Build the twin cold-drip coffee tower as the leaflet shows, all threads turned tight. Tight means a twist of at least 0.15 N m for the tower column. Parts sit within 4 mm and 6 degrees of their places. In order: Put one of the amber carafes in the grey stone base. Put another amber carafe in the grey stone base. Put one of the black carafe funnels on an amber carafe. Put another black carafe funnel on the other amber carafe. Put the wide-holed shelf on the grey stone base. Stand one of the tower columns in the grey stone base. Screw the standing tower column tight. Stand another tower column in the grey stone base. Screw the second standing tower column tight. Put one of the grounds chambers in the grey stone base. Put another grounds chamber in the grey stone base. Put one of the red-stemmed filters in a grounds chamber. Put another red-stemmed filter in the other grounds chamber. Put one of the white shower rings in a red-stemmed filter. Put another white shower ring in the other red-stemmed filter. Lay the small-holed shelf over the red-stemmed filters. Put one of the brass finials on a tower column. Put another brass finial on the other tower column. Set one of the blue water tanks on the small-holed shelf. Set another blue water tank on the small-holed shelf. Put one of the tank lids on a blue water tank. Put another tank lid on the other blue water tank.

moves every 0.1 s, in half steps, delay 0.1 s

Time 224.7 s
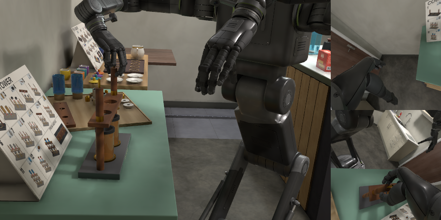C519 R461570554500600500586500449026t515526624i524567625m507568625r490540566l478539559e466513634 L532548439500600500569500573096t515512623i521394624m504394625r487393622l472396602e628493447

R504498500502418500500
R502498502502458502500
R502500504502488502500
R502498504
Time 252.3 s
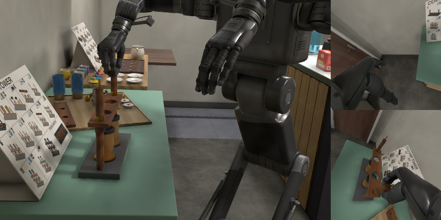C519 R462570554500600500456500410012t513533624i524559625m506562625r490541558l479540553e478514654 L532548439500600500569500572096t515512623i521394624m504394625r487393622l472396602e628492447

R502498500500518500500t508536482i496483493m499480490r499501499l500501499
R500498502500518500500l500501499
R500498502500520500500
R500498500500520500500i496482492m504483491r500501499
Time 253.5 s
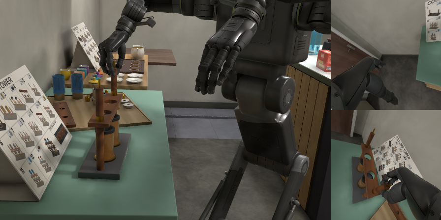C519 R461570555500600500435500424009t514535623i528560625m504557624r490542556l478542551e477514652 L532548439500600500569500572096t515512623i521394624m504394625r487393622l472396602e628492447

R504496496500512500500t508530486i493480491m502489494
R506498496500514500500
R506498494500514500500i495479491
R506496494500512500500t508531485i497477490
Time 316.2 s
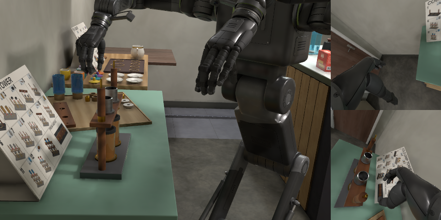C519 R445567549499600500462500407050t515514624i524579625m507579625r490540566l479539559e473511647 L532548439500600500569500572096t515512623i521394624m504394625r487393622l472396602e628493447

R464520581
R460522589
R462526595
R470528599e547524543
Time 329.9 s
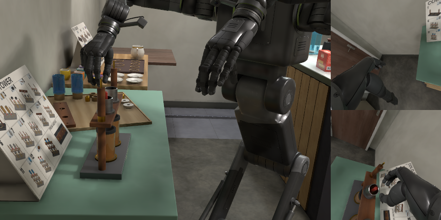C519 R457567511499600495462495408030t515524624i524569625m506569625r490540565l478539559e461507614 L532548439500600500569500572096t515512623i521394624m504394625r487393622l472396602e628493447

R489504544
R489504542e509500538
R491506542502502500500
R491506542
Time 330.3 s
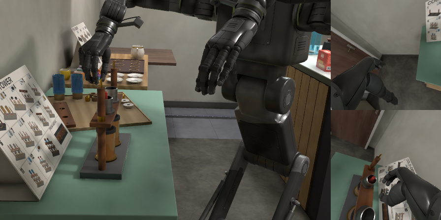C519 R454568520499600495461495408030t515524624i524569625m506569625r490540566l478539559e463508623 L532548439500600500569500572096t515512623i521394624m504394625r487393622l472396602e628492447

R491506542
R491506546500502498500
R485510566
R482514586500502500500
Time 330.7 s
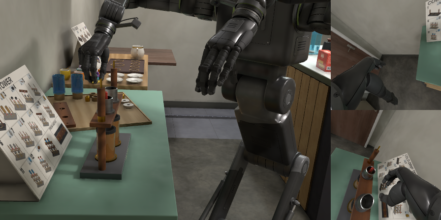C519 R451570529499600495459495409030t515524624i524569625m506569625r490540566l478539559e465509631 L532548439500600500569500572096t515512623i521394624m504394625r487393622l472396602e628492447

R478518598502504500500
R476518604502504500500
R476518606
R478518604502502500500
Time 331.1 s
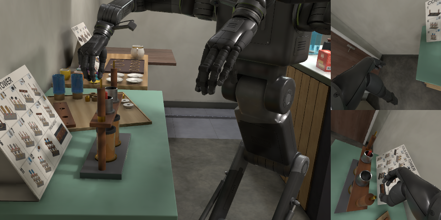C519 R446574549499600496457496410030t515524624i524569625m506569625r490540566l478539559e474513649 L532548439500600500569500572096t515512623i521394624m504394625r487393622l472396602e628492447

R480520606502504500500
R482520606502504500500e567522563
R488518606502504500500
R492520606502504500500
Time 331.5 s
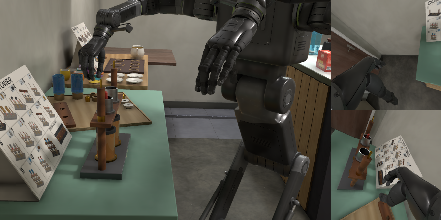C519 R441578572499600497455497411030t515524624i524569625m506569625r490540566l478539559e487517664 L532548439500600500569500572096t515512623i521394624m504394625r487393622l472396602e628493447

R498522610502504500500
R502520608
R506520606502504498500e571518537
R510520606e571524531
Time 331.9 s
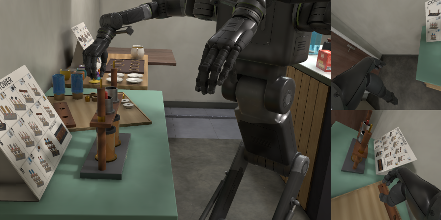C519 R440583596499600497453497412030t515524624i524569625m506569625r490540566l478539559e503521674 L532548439500600500569500572096t515512623i521394624m504394625r487393622l472396602e628493447

R510522606502504500500
R512522606
R512522606502502500500
R510520606502504500500
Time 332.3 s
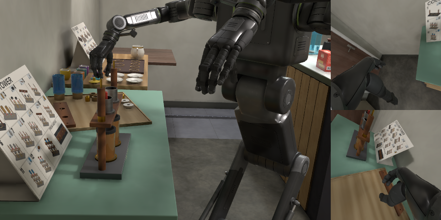C519 R442588620500600498450498413030t515524624i524569625m506569625r490540566l478539559e518525680 L532548439500600500569500572096t515512623i521394624m504394625r487393622l472396602e628493447

R510520604504504500500e544518507
R512520602e536522503
R510520592502502498500
R507520578502504498500
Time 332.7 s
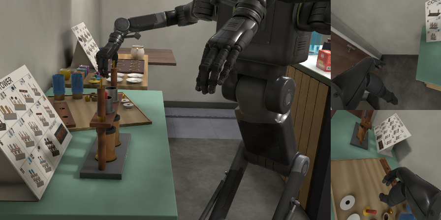C519 R444593643499600499449499414030t515524624i524569625m506569625r490540566l478539559e528529682 L532548440500600500569500572096t515512623i521394624m504394625r487393622l472396602e628492447

R505524554
R505528530
R502524512
R500516502
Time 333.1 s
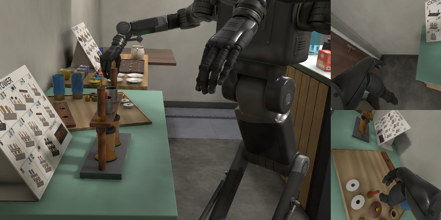C519 R446599656500600499447500415030t515524624i524569625m506569625r490540566l478539559e530532682 L532548440500600500569500572096t515512623i521394624m504394625r487393622l472396602e628492447

hold
hold
hold
R500498498
R500500498
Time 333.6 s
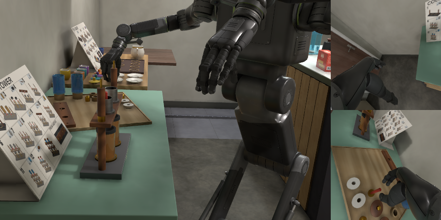C519 R446601657500600500447500415030t515524624i524569625m506569625r490540566l478539559e530533682 L532548440500600500569500572096t515512623i521394624m504394625r487393622l472396602e628492447

R500512498
R498526496
R498532496
R500532496
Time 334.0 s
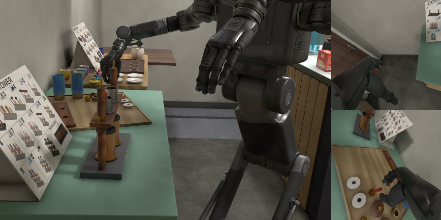C519 R445604657500600500447500415030t515524624i524569625m506569625r490540566l478539559e529534681 L532548440500600500569500572096t515512623i521394624m504394625r487393622l472396602e628492447

R502524498
R502512498
R500504498
hold
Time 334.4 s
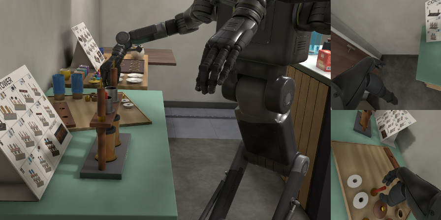C519 R445610656500600500447500415030t515524624i524569625m506569625r490540566l478539559e528537680 L532548440500600500569500572096t515512623i521394624m504394625r487393622l472396602e628492447

hold
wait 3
R500498494
hold
hold
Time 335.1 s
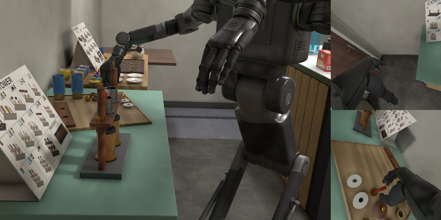C519 R445610656500600500447500415030t515524624i524569625m506569625r490540566l478539559e528537680 L532548440500600500569500572096t515512623i521394624m504394625r487393622l472396602e628492447

hold
Rt500504500i500495500m500496500
hold
Rt500504500i500495500m500496500
Rt500503500i500495500m500495500
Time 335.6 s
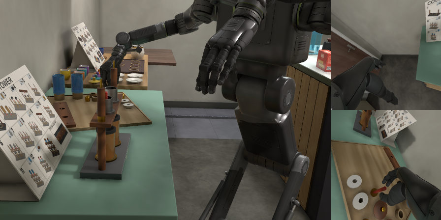C519 R445610656500600500447500415024t515527624i524566625m506566625r490540566l478539559e528537680 L532548440500600500569500572096t515512623i521394624m504394625r487393622l472396602e628492447

Rt500503500i500495500
Rt500503500i500494500m500495500
Rt500504500i500494500m500495500
Rt500504500i500494500m500495500
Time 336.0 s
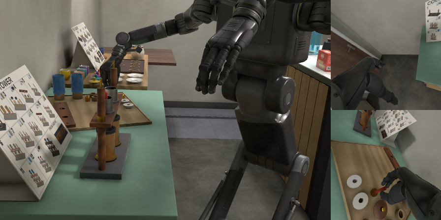C519 R445610656500600500447500415015t515531624i524560626m506561625r490540566l478539559e528537680 L532548440500600500569500572096t515512623i521394624m504394625r487393622l472396602e628492447

Rt500504500i500494500m500495500
Rt500504500i500495500m500495500
Rt500499500i499498499m500495500
Rt500503499i499497499m500499499
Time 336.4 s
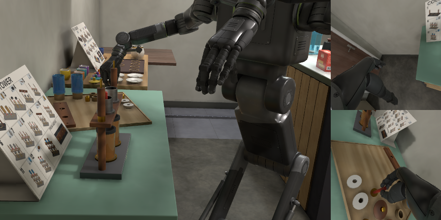C519 R445610656500600500447500415005t515534625i525554626m506555626r490540566l478539559e528537680 L532548440500600500569500572096t515512623i521394624m504394625r487393622l472396602e628492447

R500498498t501508497i499496498m500498498r500500498l501500499
Rt501513496i499494498m500498498r500500497l501500497
R500490494i498494498m500496498r500500497
R498476490r500500497l501500497
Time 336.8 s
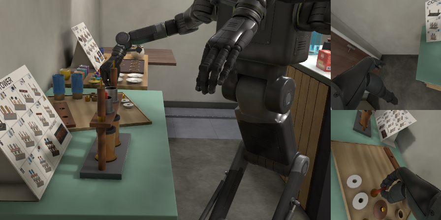C519 R445610656500600500447500415003t515535624i524552626m506554625r490540564l479539558e528537680 L532548440500600500569500572096t515512623i521394624m504394625r487393622l472396602e628492447

R494466478m499495497r500500497
R487464460r500500497l501501498
R481462438r500500497l500500498
R472458419
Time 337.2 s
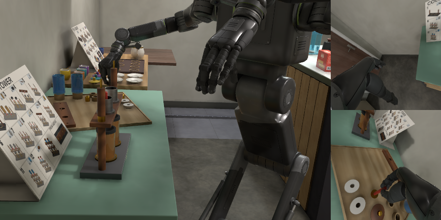C519 R444605652500600500447500415003t515536624i524552626m506554625r490540561l479539555e527534681 L532548440500600500569500572096t515512623i521394624m504394625r487393622l472396602e628492447

R468456409r500501497l500500498
R468454405
R468454405e448482487
R470454405m500496498r499501499l500501499
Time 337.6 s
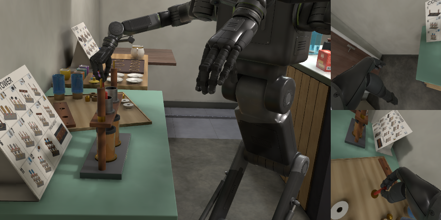C519 R437596633500600500447500415003t515536624i524552626m506554624r490541558l479540552e518528680 L532548439500600500569500573096t515512623i521394624m504394625r487393622l472396602e628492447

R470454405
R470454405
R472452403r500501499l500501499
R478454404
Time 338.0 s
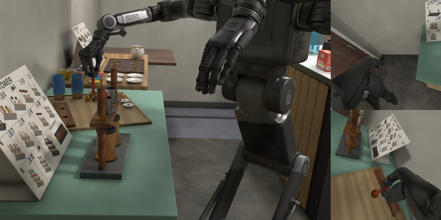C519 R431586613500600500447500415003t515536624i524552626m506554624r490542557l478541551e505523675 L532548439500600500569500572096t515512623i521394624m504394625r487393622l472396602e628493447

R488452402
R498452402
R508450402
R520452404
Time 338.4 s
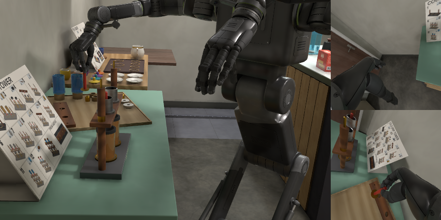C519 R427576592500600500447500415003t515536624i524552626m506554624r490542556l478541551e492519668 L532548439500600500569500572096t515512623i521394624m504394625r487393622l472396602e628493447

R530452407
R538452409
R544454409
R546456411
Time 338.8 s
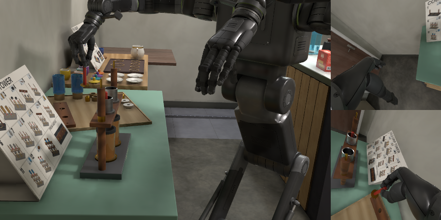C519 R433566571500600500447500415003t515536624i524552626m506554625r490542556l478541551e483516660 L532548439500600500569500572096t515512623i521394624m504394625r487393622l472396602e628493447

R542458417
R539460425
R535466437e469478457 Le502500500
R531472445e475476460
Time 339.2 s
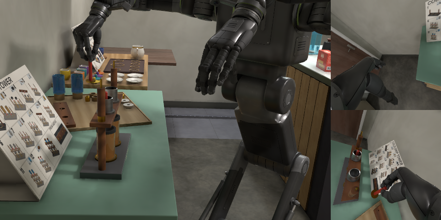C519 R442558554500600500447500415003t515536624i524552626m506554625r490542556l478541551e475512650 L532548439500600500569500572096t515512623i521394624m504394625r487393622l472396602e628493447

R527474451
R529476455
R531476455
R533480455t500510497i499494497r500501500
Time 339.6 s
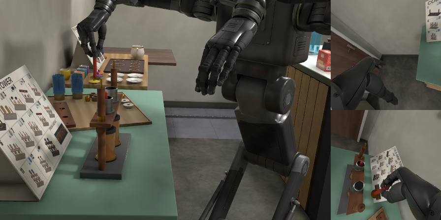C519 R448553542500600500447500415003t515536624i524552626m506554625r490542556l478541551e470508641 L532548439500600500569500572096t515512623i521394624m504394625r487393622l472396602e628493447

R541486463
R550496477
R546510491
R534524499
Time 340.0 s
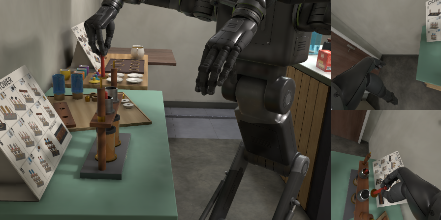C519 R456550535500600500447500415002t515536624i524551625m506555625r490543556l478541551e467505635 L532548439500600500569500572096t515512623i521394624m504394625r487393622l472396602e628493447

R520528502
R510520502
R504510502
hold
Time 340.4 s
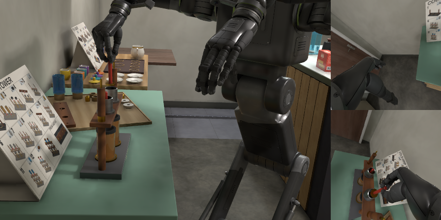C519 R461555534500600500447500415002t515536624i524551625m506555625r490543556l478541551e467506634 L532548439500600500569500572096t515512623i521394624m504394625r487393622l472396602e628493447

hold
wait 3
R504498502
R504498504
hold
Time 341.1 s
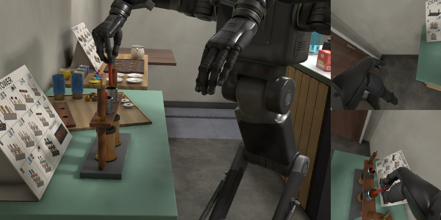C519 R461556535500600500447500415002t515536624i524551625m506555625r490543556l478541551e467507634 L532548439500600500569500572096t515512623i521394624m504394625r487393622l472396602e628493447

hold
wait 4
R504500500498500502500
R504504500496500504500
R504510502
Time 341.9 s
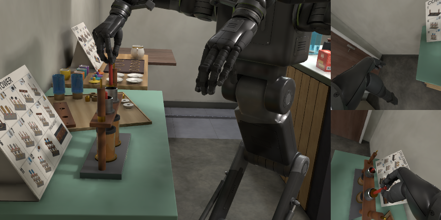C519 R461556535500600500447499415002t515536624i524551625m506555625r490543556l478541551e467507635 L532548439500600500569500572096t515512623i521394624m504394625r487393622l472396602e628493447

R504512502496500502500
R502510502
R502508502
hold
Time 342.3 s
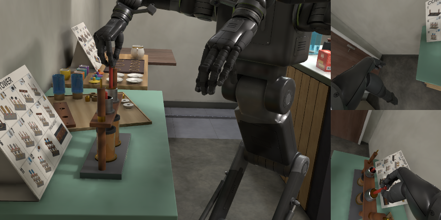C519 R461559535498600497447496415002t515536624i524551625m506555625r490543556l478541551e467508636 L532548439500600500569500572096t515512623i521394624m504394625r487393622l472396602e628493447

hold
hold
R502514500
R502530500e498502496
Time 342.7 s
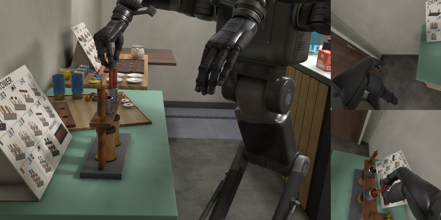C519 R461560535498600497447496415002t515536624i524551625m506555625r490543556l478541551e467508636 L532548439500600500569500572096t515512623i521394624m504394625r487393622l472396602e628493447

R502544500e498504494
R502548500
R502548502
R502540502
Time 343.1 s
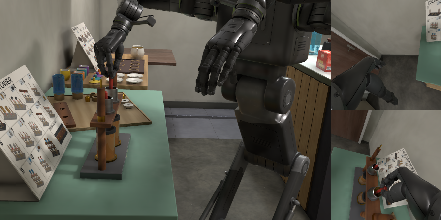C519 R461569535498600497447497415002t515536624i524551625m506555625r490543556l478541551e467510635 L532548439500600500569500572096t515512623i521394624m504394625r487393622l472396602e628493447

R502530502
R502516500t502510497i498495499m500495498
R502506500
hold
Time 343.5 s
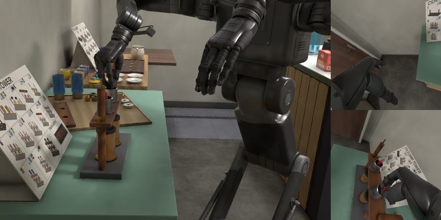C519 R461576535498600497447496415002t515536624i524552625m506555625r490543556l478541551e466512634 L532548439500600500569500573096t515512623i521394624m504394625r487393622l472396602e628493447

R502500502
hold
Rt501507498i499496498m500496498
Rt500502499i500499499m500499499
Rt500499500i500501500m500501500
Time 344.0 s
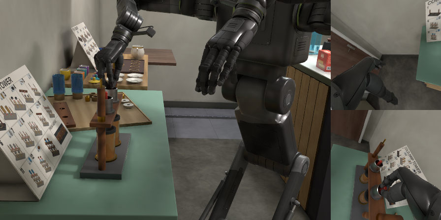C519 R461576535498600497447496415002t515536624i524551626m506555625r490543556l478541551e466512634 L532548439500600500569500572096t515512623i521394624m504394625r487393622l472396602e628493447

Rt500499500i500502500
Rt500498500i500502500m500502500
Rt500498500i500503500m500503500
R502496500t500494500i500507500m500507500r500499501l500499501
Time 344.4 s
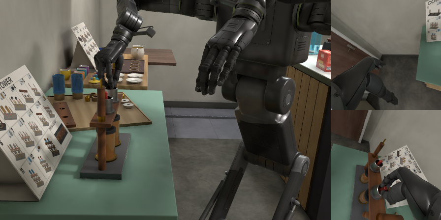C519 R461576535498600497447496415007t515534624i524554625m506557625r490543556l478541551e466512634 L532548439500600500569500572096t515512623i521394624m504394625r487393622l472396602e628493447

R502480500t500489500i500516500m500512500r500500503
R502458500t500484501i500517500m500515501r500499504l500499504
R502430502t500482501i499519500m500517501r500497504
R502410504t501482500i499518500m501517500r500498506l501499506
